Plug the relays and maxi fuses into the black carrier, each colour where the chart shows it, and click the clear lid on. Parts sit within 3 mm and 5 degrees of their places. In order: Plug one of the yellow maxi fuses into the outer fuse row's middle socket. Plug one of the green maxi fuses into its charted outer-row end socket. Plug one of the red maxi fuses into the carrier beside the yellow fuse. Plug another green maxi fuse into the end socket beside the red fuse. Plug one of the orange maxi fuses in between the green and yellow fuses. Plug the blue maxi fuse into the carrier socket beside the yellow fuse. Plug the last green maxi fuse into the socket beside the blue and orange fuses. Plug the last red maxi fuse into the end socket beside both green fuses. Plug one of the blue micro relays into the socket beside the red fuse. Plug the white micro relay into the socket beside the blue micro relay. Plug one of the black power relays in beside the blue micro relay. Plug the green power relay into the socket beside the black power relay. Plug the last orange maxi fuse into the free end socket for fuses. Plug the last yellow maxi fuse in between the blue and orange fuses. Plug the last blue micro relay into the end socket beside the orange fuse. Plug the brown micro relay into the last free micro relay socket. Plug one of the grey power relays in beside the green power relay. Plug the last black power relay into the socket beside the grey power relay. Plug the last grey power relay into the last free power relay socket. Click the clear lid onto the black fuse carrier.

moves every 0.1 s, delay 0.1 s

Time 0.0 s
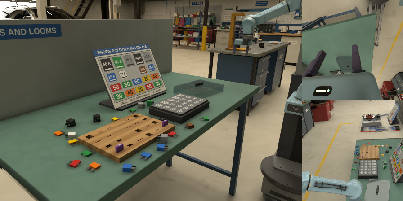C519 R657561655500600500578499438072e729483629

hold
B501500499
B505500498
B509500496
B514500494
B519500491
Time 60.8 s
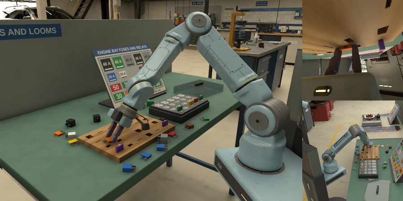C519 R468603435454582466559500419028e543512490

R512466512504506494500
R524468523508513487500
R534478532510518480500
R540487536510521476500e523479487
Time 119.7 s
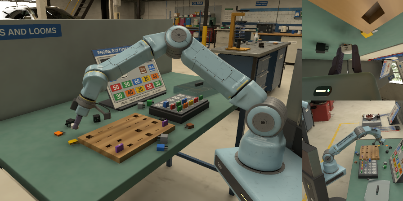C519 R432598454459591492519500402022e524524481

R547486530502512478500e517483503
R550492532501513476500e515487503
R551494532500514475500e513489504
R552494533499514475500e512492506
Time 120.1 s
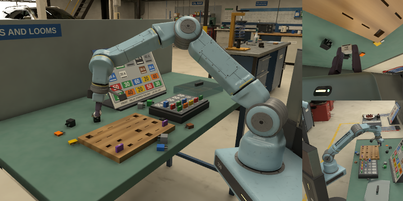C519 R452592467489599500500500400022e533516482

R552493533498513475500e512494507
R552493533497513476500e511497509
R552493533495514476500
R552493533494514476500
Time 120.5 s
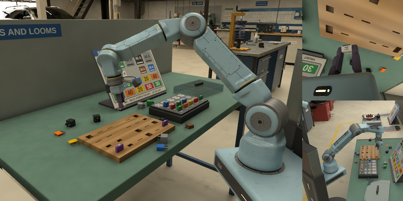C519 R474589481523597495480500402022e538513485

R552493533493514476500
R552493533492513477500e510504518
R551493533490513477500e512507521
R552492533489514478500e512508521
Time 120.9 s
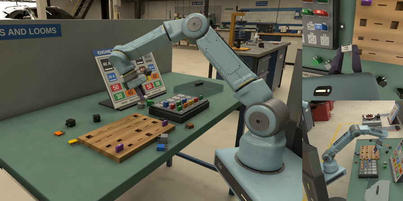C519 R496586495552583478460500408022e543513491

R551493533489514479500e512509521
R548498531488513480500e511511522
R544507528488511482500e508516524
R533517521491508487500
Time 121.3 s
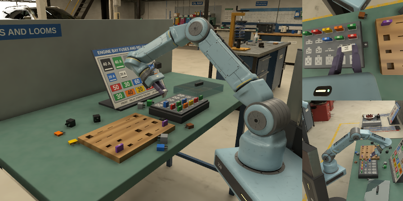C519 R517583509566559453443500418022e549516500

R520525513495505492500
R508522506498502497500
R502511502
R501502500500500500500
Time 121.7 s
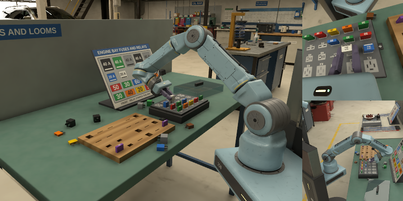C519 R524592514568549445437500422022e550523508

hold
R500500500
hold
R499502500
R499503501499500499500
R500504501
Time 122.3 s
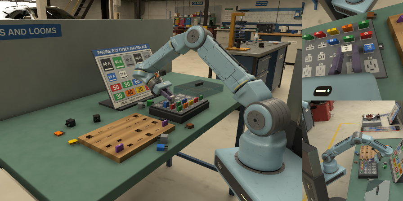C519 R524592514568549445437500422022e549524508

R500505500
R500506499
R500507500
R500508500
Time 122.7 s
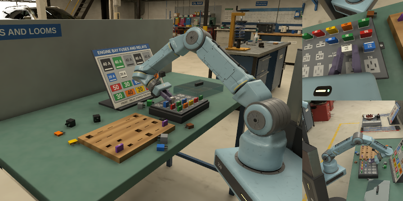C519 R524594514569548445437500422022e549525509

R500508500
R500509500500500501500
hold
R500502500
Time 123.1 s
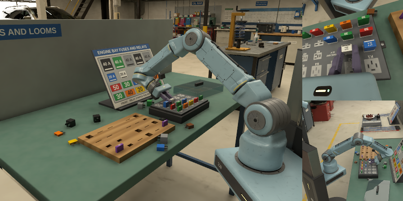C519 R524596514569547445437501422022e548526509

R500500500
R500499500
hold
hold
